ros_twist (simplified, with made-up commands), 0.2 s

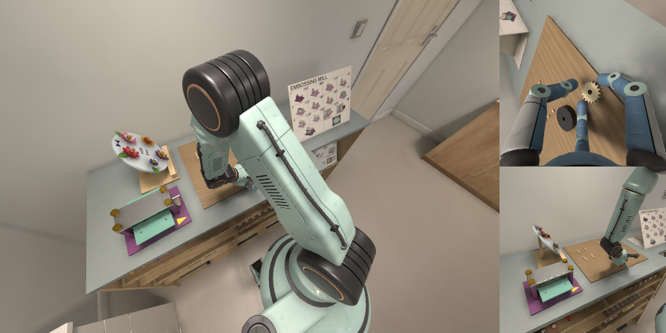R 384 -31 32, 12 -69 -71, -11 70 -70, 41, tips 0 -17 147, 30 17 148, -31 16 147. Base. Camera 33 176 691, 50 -27 -82, -47 -88 0

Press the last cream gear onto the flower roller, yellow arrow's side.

twist: {linear: {x: 0.000, y: 0.000, z: 0.000}, angular: {x: 0.00, y: 0.00, z: 0.00}}
gripper: {position: 0.019}
thumb: {thumb_x: 0.000, thumb_y: 0.000, thumb_z: 0.000}
index: {index_x: -0.018, index_y: -0.009, index_z: 0.000}
middle: {middle_x: 0.024, middle_y: -0.010, middle_z: 0.005}
cmd_vel: {linear: {x: 0.000, y: 0.000}, angular: {z: 0.00}}
